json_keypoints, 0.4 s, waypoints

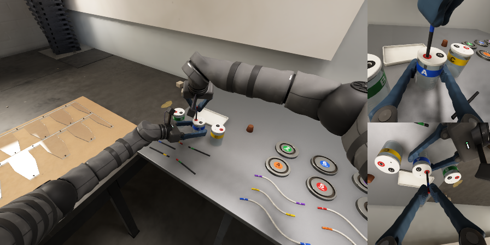R 703 25 152, 49 1 -87, -2 100 1, 4. L 704 7 38, 50 -83 -26, -85 -52 0, 52. Camera 111 11 582, 75 9 -66, 12 -99 0
{"right": {"points": [643.8, 23.0, 256.6, 703.3, 12.6, 152.2, 702.8, 36.9, 152.3]}, "left": {"points": [644.3, 106.6, 68.8, 673.9, -11.1, 37.8, 735.0, 26.0, 37.8]}}

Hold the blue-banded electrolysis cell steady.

{"right": {"points": [643.6, 23.5, 210.9, 703.2, 15.3, 106.6, 702.8, 35.3, 106.8]}, "left": {"points": [644.1, 106.7, 68.7, 674.9, -10.2, 37.7, 733.7, 25.5, 37.7]}}
